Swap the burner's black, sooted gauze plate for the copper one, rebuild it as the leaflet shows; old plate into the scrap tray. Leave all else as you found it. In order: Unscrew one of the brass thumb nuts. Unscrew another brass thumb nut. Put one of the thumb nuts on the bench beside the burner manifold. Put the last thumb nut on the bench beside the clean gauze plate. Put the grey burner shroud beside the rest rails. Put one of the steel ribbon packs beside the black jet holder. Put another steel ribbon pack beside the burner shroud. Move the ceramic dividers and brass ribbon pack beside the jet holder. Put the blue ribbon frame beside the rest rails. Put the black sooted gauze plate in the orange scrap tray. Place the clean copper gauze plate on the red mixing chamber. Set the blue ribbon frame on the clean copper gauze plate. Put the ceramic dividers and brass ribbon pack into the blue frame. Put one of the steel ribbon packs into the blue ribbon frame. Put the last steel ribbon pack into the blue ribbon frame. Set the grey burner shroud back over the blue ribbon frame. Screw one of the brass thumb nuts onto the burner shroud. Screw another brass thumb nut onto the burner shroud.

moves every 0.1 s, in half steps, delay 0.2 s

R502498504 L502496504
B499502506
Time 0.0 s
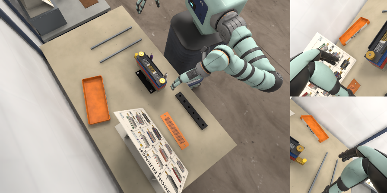C572 R506654409500600500407500462080t513490603i518589604m503590605e503607489 L544673320500600500593500538081t513510603i518411604m503410605e633658318

B496505521
R504496500 B493509538
L508498498 B492512548
B492512547
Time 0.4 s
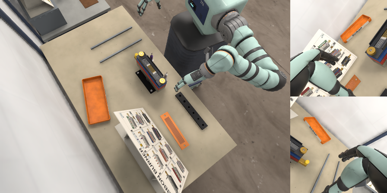C572 R510655403501600500410500456080t513490603i518589604m503590605e504607482 L554673317501600500590500543081t513510603i518411604m503410605e643659319

B493510536
B497505517
hold
hold
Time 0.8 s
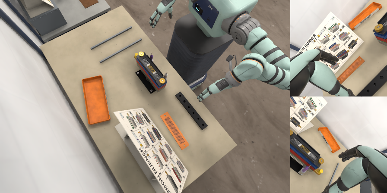C572 R522654390500600501415500447080t513490603i518589604m503590605e504607470 L574673309499600500585500553081t513510603i518411604m503410605e661658321

hold
hold
hold
hold
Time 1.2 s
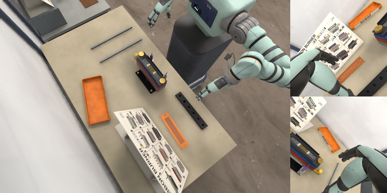C572 R519655391500600500415500447080t513490603i518589604m503590605e504607469 L572673310500600500585500553081t513510603i518411604m503410605e660658321

hold
hold
hold
hold
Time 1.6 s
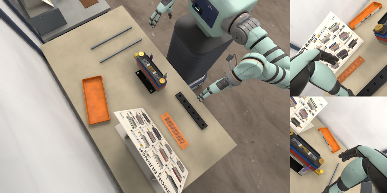C572 R520654391500600500415500447080t513490603i518589604m503590605e504607470 L572673309500600500585500552081t513510603i518411604m503410605e660658321

L502498502500502500500
L500502502502508498500
L496506502502518496500e486514492
L490512502504528496500e480526488
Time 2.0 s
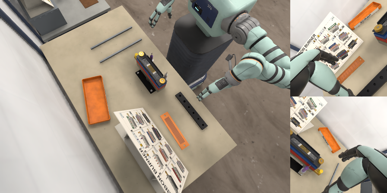C572 R520654390500600500415500447080t513490603i518589604m503590605e505607469 L572674309501600501586499550081t513510603i518411604m503410605e660658321

L482516504504538494500e474526484
L474518508504548496500e464528484
L464518514504560498500e456530480
L454518519502570502500e442528477
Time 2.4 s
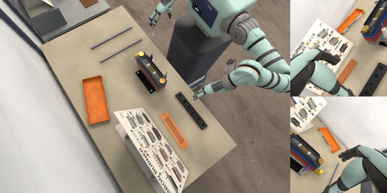C572 R520655390500600500415500447080t513490603i518589604m503590605e504607469 L568678310506600503597494524081t513510603i518411604m503410605e654664318

L444514527500578506500
L434510535498582510500e420520477
L426502541496584514500e412506479
L423494547492586516500e408496483
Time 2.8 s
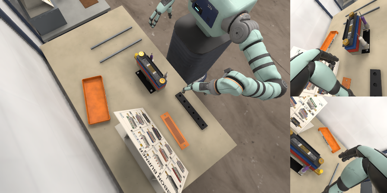C572 R520654390500600500415500447080t513490603i518589604m503590605e505607469 L556682315504600500594497467081t513510603i518411604m503410605e640669313

L425488549490582520500e408484487
L429482551490578522500e416476493
L437478549490570522500e422472499
L445476545490560520500e434468503
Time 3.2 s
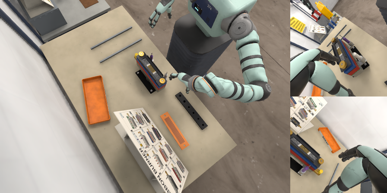C572 R520655390500600500415500447080t513490603i518589604m503590605e505607469 L539680324490599496557502418081t513510603i518411604m503410605e621665310

L458478540490548518500e444468503
L468480530492538514500e458474506
L478484520494526510500e468480506
L488488512496514506500e484488504
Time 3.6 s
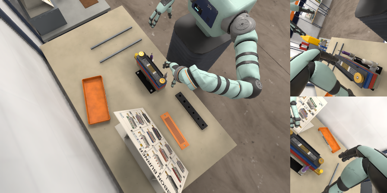C572 R520655391500600500415500447080t513490603i518589604m503590605e505607469 L528676332476597496521501402081t513510603i518411604m503410605e609658311

hold
L502496504
hold
hold
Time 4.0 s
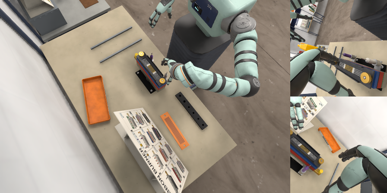C572 R520654391500600500415500447080t513490603i518589604m503590605e505607469 L527675333473596496515500401081t513510603i518411604m503410605e607657311

hold
hold
L502494504
L502494506
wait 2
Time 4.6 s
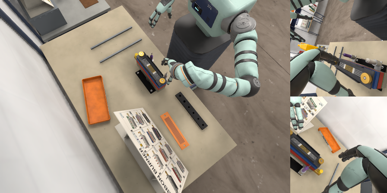C572 R520654391500600500415500447080t513490603i518589604m503590605e505607469 L527675334473596496515500401081t513510603i518411604m503410605e607656311

R490514496494514500500t500502501i500498501m500498500 L498534504t500498501i500502501m500502500
R478532488490528500500t500507501i500493501m500492500 L494572506t500493501i500507501m500508500
R470544482488534498500t500511501i500489501m500488500 L492578506t500489501i500511501m500512500
R466550482488536498500t500512500i500488500m500488500 L494566504t500487500i500512500m500512500
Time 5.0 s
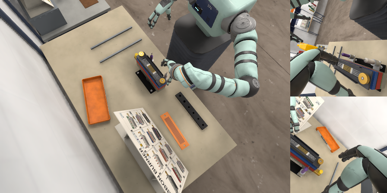C572 R518658389500600496410499457080t513492604i518586605m503587605e504608467 L526683334473596496515500401081t513508604i518414605m503413605e608661311

R468552482488534500500t500512500i500489500m500488500 L498538504500500502500t500488500i500511500m500512500
R468552482486534500500t500512500i500489500m500488500 Lt500488500i500511500m500512500
R468552482486534500500t500507500i500496500m500498500 Lt500493500i500504500m500503500
R468552482488534500500t501525496i500485498m500492499 Lt501474496i500516498m500508499
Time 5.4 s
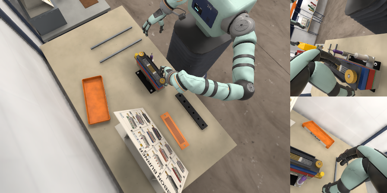C572 R510670383499599487402497482051t513507605i518571606m503571605e502614460 L525692334472596496515500401051t513492605i518429606m504429605e608666311

R468552480488534500500t500503500i500497500m500496500 Lt500497500i500503500m500504500
R468552480486534500500t501514498i500489499m500492499 Lt501486497i500511498m500508499
R468550482486534500500t500492501i500503500m500499500 Lt499509501i500496500m500501500
R472548486488534500500i500503500 L500496504m500499500
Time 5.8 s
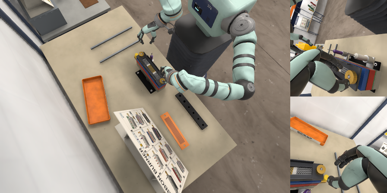C572 R503682378496598479400497509030t513520604i518562605m503565605e501621452 L525692334472596496515500401029t513479604i518439605m504436605e608666311

R480540490488534500500
R486530494488532502500e498536474 Li500498501
R494514498492518502500
R500502502496506500500
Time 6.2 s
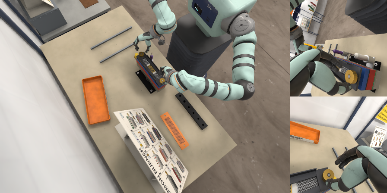C572 R497692375490596472406499534038t513514604i518564605m503565605e500629446 L525692334472596496515500401038t512486604i518435605m504435605e608666311

hold
hold
R500496502
hold
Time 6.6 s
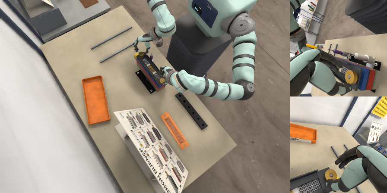C572 R497692375489595471407500537038t513514604i518565605m503565605e500630446 L525692335472596496515500401039t512486604i518435606m504435605e608666311

R500504502 L502506502
R502518502 L502520500
R502524502 L500526500
R502520502 L500522502
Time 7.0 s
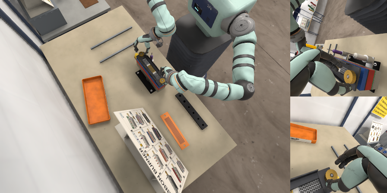C572 R497694374489595471407500536038t513514604i518565605m503565605e500631445 L525695334472596496515500401039t512486604i518435606m504435605e609668311

R500512502 L502512504
hold
hold
R502496504t500503500i500498500m500498500 Lt501496500i500504499m500502500
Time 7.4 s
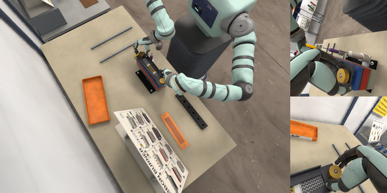C572 R497698374489595471407500536038t513514604i518565605m503565605e500633444 L525698334472596496515500401039t512486604i517436606m504435605e609670311

Rt500509500i500492500m500492500 Lt501491500i500509500m500508500
Rt500512500i500489500m500489500 Lt500488500i501511500m500511500
Rt500506499i500497500m500499500 Lt500495499i500503500m500501500
Rt502522493i499488496m500495498 Lt502477492i500513495m500505498
R500498504t505540479i499475489m500489495 Lt505460479i499526488m500511495
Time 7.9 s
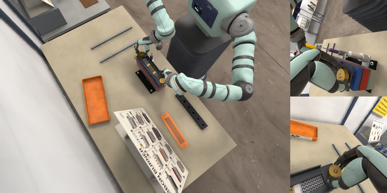C572 R497697374489595471407500536024t513521605i518558606m503557605e500633444 L525698334472596496515500401024t513480605i518443606m504443605e609670311

R500498504500496500500t507547467i499467482m501483492 L500496504500496498500t506459477i499527487m500513495
R498496506500482500500t507546468 L500496506500484498500t505461478
R498496508500470500500t507546467i499465481m501481492 L500496508500470500500t506458474i499530485m501514494
R498496508498464500500m500482493 L500496508498462500500
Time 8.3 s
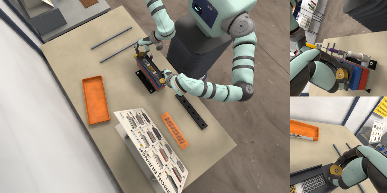C572 R497698374490595471405500531019t515525604i518556605m504556604e499633446 L526698334474596495520500402020t512476604i518444605m503443604e610669311

R496496506498460500500m500483493 L498496508498462500500t509459474i498528486m501513494
R498496506500460500500t501544470i499468483m501486494 L498496506500462502500t511457472i498528485m501514494
R498494506500460500500t497541475i499472487m501490496 L498496506500460502500t512459475i498525488m501512495
R498494504498460498500t494538479i499475489m501492497 L496494506500460500500t513461478i497522490m501511496
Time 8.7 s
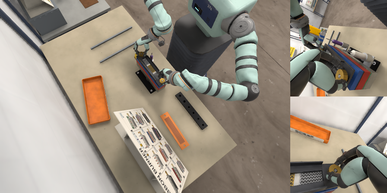C572 R497698374498595470400499504017t522525604i517556604m503553603e494634453 L526698334476596487547500412019t507476604i520447604m503444604e616668310

R498494504498460498500t492535481i500477490m501494498 L496494504500460500500t515463480i497520491m501510496
R498494504498460498500t490533483i500478491m501495498 L496494504498460500500t516465482i497518493m500509497
R498494506500460498500t489530486i495482493 L496494504498460500500t516467484i495516494
R496494508500460498500t488527488i492486495m502492498 L496494506498460500500t517469485m500509497
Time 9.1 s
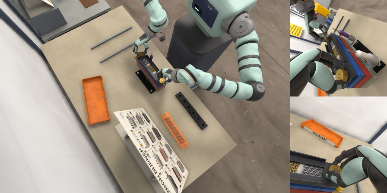C572 R497698374507595470403499475015t522526603i525552604m502555604e490636460 L526698335481596482570500429018t505476603i522448603m504443604e619665310

R492496512498460498500t497526488i496484494m501490497 L496496504498460500500t515470485i497517493m500508497
R492496514498460498500t498526487 L496496506498460500500t509474489i498519493m501507497
R492496514498460498500t497525488 L498496510498460500500t504475489i499521492
R494496512500462498500 L498498510498462500500t502468483i498527488m501509496
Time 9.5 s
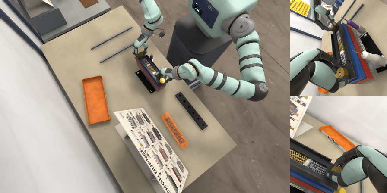C572 R497698373516595474415499447009t524532602i518553604m502556604e487639467 L525698334487596476588500453019t518475603i518442605m502444604e619662310

R496498510500464498500t493517492i499482493m501489497 L496498508498462500500t502463479i499530486m501510495
R496498510498478500500t491514494i499482493 L496498508500462500500t503460474i497532483m501512494
R496500510t490512495i499484494m502490497 L496498508500462500500t504459473
Rt489507497i498487495m502492497 L496496506498462500500t504459474i498531484
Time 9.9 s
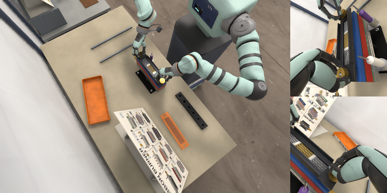C572 R497697373521595478430499428001t527540599i519552605m502555605e485641472 L525698334495596474598500480018t517475603i519444605m502445604e616661310

Rt488502500i498491497m501494498 L496496506498462500500t503460474
Rt488498501i499494498m500496498 L494496506500462500500
Rt487495503i500496499m500497499 L494496506498464500500t502461476i498530485m502511495
Rt487493503i500497499m500498499 L496496506498478500500t502462477i499529486m502510495
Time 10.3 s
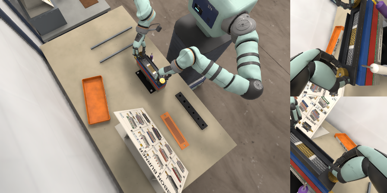C572 R497697373521595478431499428002t526539599i518552605m503555605e485641472 L525698334502596473600500509018t517475603i518443605m502445604e611659311

Rt488494503i499496499m500497499 L496496506498492500500t502463478
Rt488495503 Lt502463479i499528487
Rt488497502i499494498m501496499
R496498512t491497502 Lt500471487i500521492m501508497
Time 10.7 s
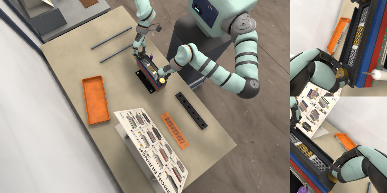C572 R497697373522595478430499428002t526539600i518553605m503555605e485641472 L525698334505596473598500519019t517475603i517443605m502445604e608659311

R496488512502500498500t490492503i500498499m501499499 Lt500489497i500508498m501503499
R498476512t490482505i500506500m500505500 L498496504t500499500i501500500m500501500
R498472512t490477504i500511500m500509500 Lt500499500m500500499
R500478506500502500500t492482502i500511501m500509500 Lm500501499
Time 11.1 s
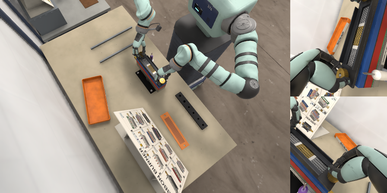C572 R497695374522595479430500428011t521532603i517554605m504557605e486640473 L525698335505596473598500519022t516478604i517443605m502444604e608659311

R502488500500516500500t495489500 Lt498492499i500501500m502500501
R504494500500530502500m500502500 Lt499482496i500507499m502503500
R504496500500538502500 Lt500471489i500515495m501508498
R504498502500538500500 Lt502466485i499519493m500511496
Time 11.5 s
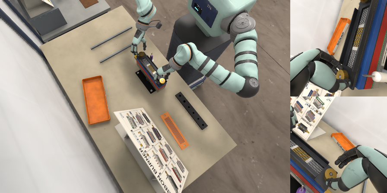C572 R496692375519595476423500437038t513514604i517565606m504565605e487637471 L525698335505596473598500519022t516478605i518444605m503443605e608659311

R502498502500538500500 Lt501472488i499516494m500510496
R502496502500538500500 Lt500476491i499512496m501508497
R502496502500538500500 Lt499480493i500509497m501506498
R502496502500538500500 Lt499485495i500506498m501504498
